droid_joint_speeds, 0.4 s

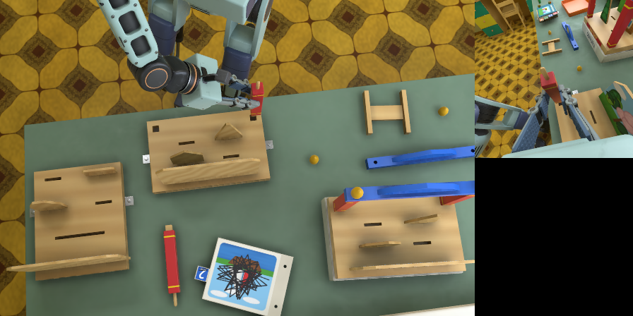R joints 9 33 27 134 45 40 33, 251 248 185, -37 58 -73, 85 53 -2, 25. Torso joints 386. Camera 634 395 1194, -23 -10 -97, -42 91 0

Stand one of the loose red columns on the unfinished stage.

[-0.01, 0.06, -0.01, -0.01, 0.01, -0.04, -0.04, 1.00, 0.001]
